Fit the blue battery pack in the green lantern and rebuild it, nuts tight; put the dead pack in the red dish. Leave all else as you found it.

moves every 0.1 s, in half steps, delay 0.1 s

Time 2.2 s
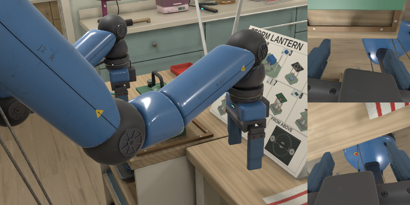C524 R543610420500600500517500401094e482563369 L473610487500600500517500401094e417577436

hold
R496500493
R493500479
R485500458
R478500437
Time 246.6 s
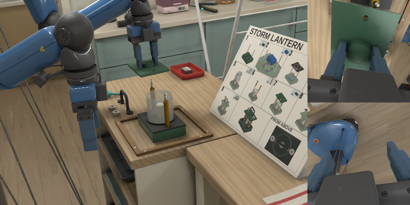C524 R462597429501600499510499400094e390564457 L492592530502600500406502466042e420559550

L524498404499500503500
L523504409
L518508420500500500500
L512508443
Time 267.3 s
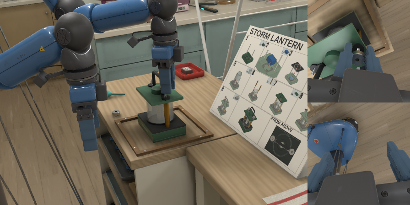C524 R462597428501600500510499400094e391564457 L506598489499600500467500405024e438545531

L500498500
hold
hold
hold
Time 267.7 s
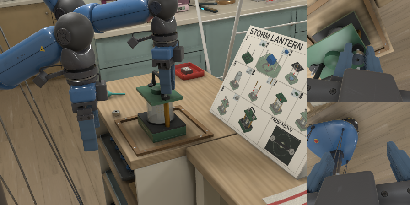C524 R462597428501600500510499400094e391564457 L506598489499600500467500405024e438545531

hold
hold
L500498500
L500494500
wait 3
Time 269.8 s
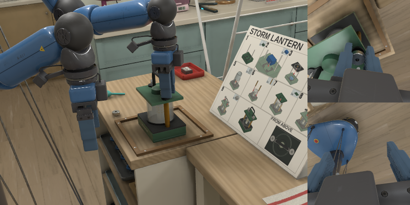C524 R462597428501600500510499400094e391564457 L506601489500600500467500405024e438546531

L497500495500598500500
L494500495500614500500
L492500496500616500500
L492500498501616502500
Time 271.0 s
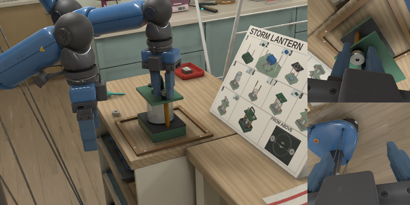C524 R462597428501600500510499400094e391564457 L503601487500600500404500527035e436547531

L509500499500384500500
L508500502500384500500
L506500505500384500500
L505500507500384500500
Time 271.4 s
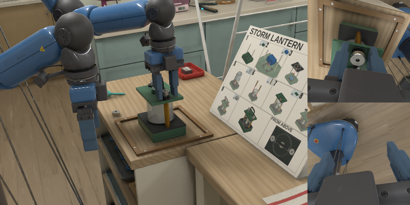C524 R462597428501600500510499400094e391564457 L505601488500600500412500452035e437546530

L505498507500392500480
L502498503500434500500
L500500500500488500500
L498500497500548500500
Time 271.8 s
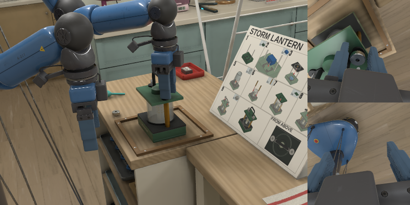C524 R462597428501600500510499400094e391564457 L506601489500600500466500406035e438546531

L495500493500592500500
L494500495500610500500
L492500496500616500500
L491500497500616500500
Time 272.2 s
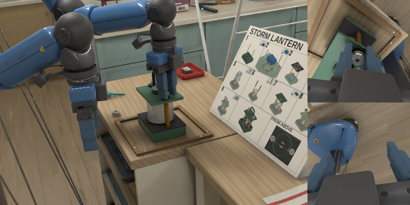C524 R462597428501600500510499400094e390564457 L505601488500600500414500449023e437546530

L492500498500616500500
L491500501500616500500
L492500503500608500511
L495500503500564500500
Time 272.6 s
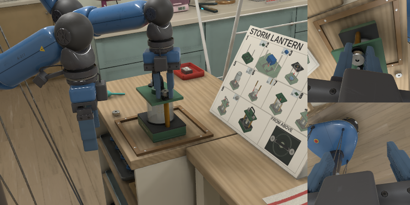C524 R462597428501600500510499400094e391564457 L503601487500600500406500534023e435547531

L498500501500514500500
L504498499500454500500
L508498497500406500500
L509500499500388500500
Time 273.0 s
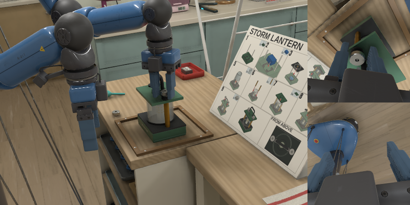C524 R462597428501600500510499400094e391564457 L503601487500600500404500527034e436547531

L507500500500386500500
L507500503500384500500
L508498504500384500500
L506498505500384500500
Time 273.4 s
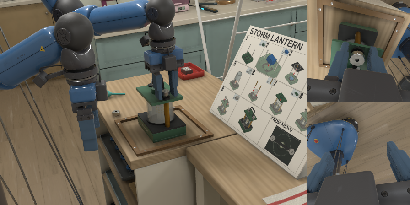C524 R462597428501600500510499400094e391564457 L505601488500600500418500443034e437546530

L505500507499392498480
L502500506499434498500
L498500501500488500500
L498500497500548500500
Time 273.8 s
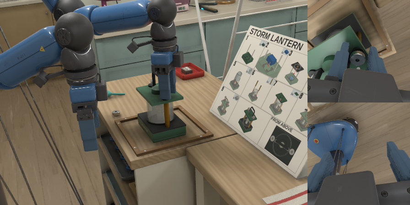C524 R462597428501600500510499400094e391564457 L506601489500600500466500406034e437546531

L495500493500592500500
L493500493501610502500
L494498495501614502500
L492498496500616500500
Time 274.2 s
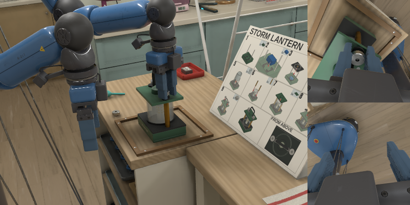C524 R462597428501600500510499400094e391564457 L504601488500600500414500449024e437546530

L492498498500616500500
L491498501500616500500
L491498501500608500511
L496498501500566500500
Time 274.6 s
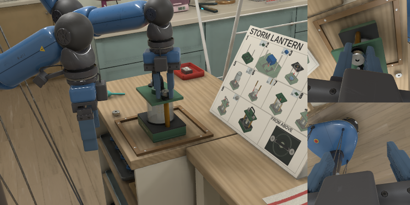C524 R462597428501600500510499400094e391564457 L503601487500600500406500534024e435547531

L497498499500514500500
L503498498500454500500
L506498498500408500500
L507500500500388500500
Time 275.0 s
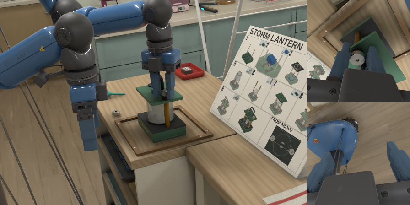C524 R462597428501600500510499400094e391564457 L503601487500600500404500528035e436547531

L508500502500384500500
L508500502500384500500
L508500504500384500500
L505500507499384498500
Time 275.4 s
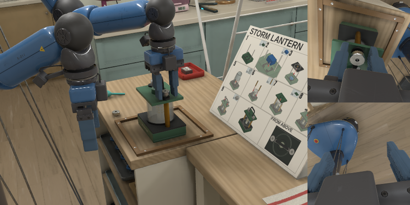C524 R462597428501600500510499400094e390564457 L505601487500600501418500443035e438546530

L505498507499392498480
L502500503500434500500
L500500500500488500500
L498500497500546500500
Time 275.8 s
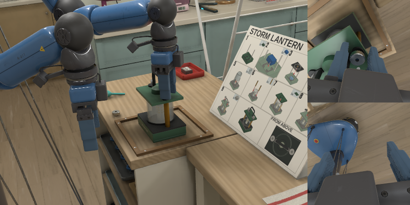C524 R462597428501600500510499400094e390564457 L505601489500600500466500406035e438546531

L495500493500592500500
L493500493500612500500
L492500496500616500500
L491500497501616502500
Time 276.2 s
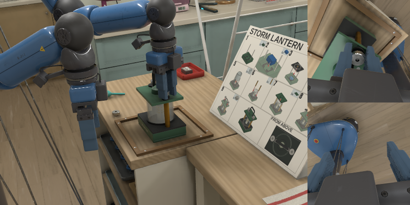C524 R462597428501600500510499400094e391564457 L505601488501600500414500449024e437546530

L490500500501616502500
L491500501500616500500
L492500503500608500500
L494500502501566502500
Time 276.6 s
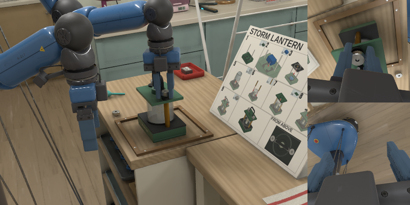C524 R462597428501600500510499400094e391564457 L503601487500600500406500534024e435547531

L498500501500522500500
hold
hold
L500500500500500500511
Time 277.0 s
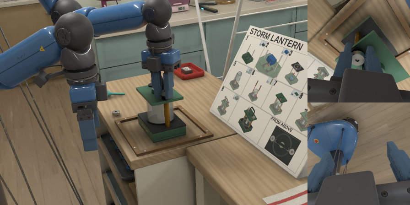C524 R462597428501600500510499400094e391564457 L502601488500600500414500551024e435547531

L500500500500490500500
L503500498500450500500
L506500498500408500500
L507500500500388500500
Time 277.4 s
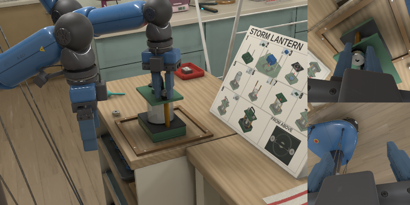C524 R462597428501600500510499400094e391564457 L503601487500600500401500517024e436547531

L507498500500384500500
L507498503500384500500
L505498504500384500500
L505500507500384500500
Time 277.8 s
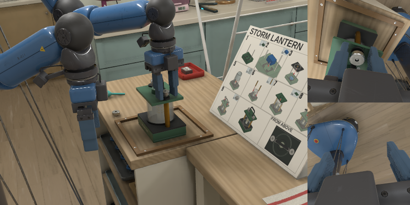C524 R462597428501600500510499400094e391564457 L505601488500600500425500434035e437546530

L505500507499392498480
L503500505499434498500
L501500502500486500500
L498500497500546500500
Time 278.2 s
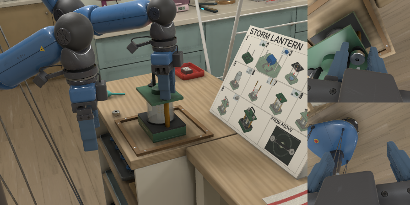C524 R462597428501600500510499400094e390564457 L505601489500600500465500406035e437546531

L495498493500594500500
L493498493500612500500
L491498494500614500500
L489498495501616502500
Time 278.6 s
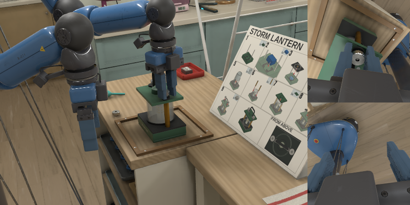C524 R462597428501600500510499400094e391564457 L504601488500600500409500459024e437546531

L491498497501616502500
L490498500500616500500
L490498500500608500511
L493498500500566500500
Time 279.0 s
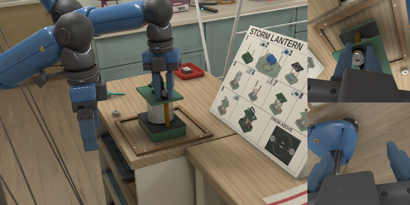C524 R462597428501600500510499400094e391564457 L503601488500600500410500543024e435547531

L497498499500514500500
L501498497500454500500
L505500497500406500500
L509500499500388500500
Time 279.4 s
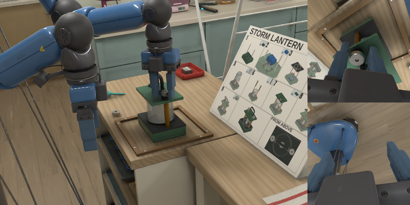C524 R462597428501600500510499400094e390564457 L503601487500600500401500517035e436547531

L511500502500384500500
L509500503500384500500
L506500505499384498500
L505498507499384498500
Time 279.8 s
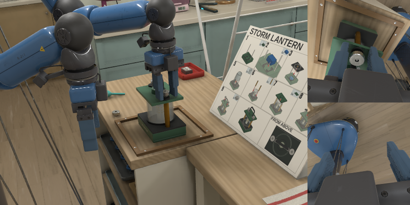C524 R462597428501600500510499400094e390564457 L505601488500600501425501434035e437546530

L503498508498392501480
L502500503498434501500
L500500500500486500500
L498500497500548500500
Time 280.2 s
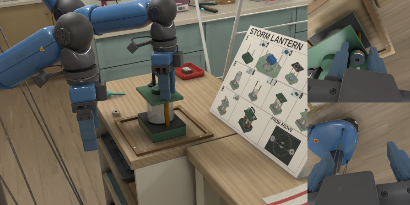C524 R462597428501600500510499400094e391564457 L505601489500600500465500406023e437546531

L495500493500594500500
L493500493500612500500
L491500494500614500500
L491500497500616500490
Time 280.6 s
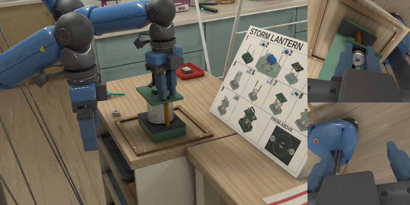C524 R462597428501600500510499400094e391564457 L504601487500600500409500458023e437546530

L491500497500616500500
L490500500500616500500
L491500501500608500512
L493500500500566500500
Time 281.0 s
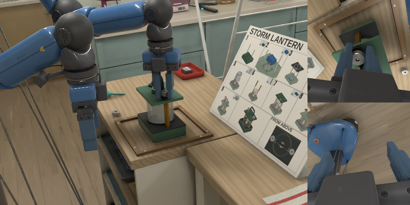C524 R462597428501600500510499400094e391564457 L502601488500600500410500543023e435547531

L497498499500512500500
L501498497500454500500
L506498498500408500500
L509500499500388500500
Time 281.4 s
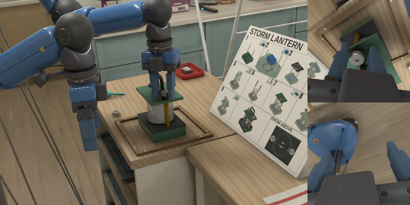C524 R462597428501600500510499400094e390564457 L503601487500600500401500517035e436547531

L510500500500384500500
L509500503500384500500
L508500504500384500500
L505500507500384500500
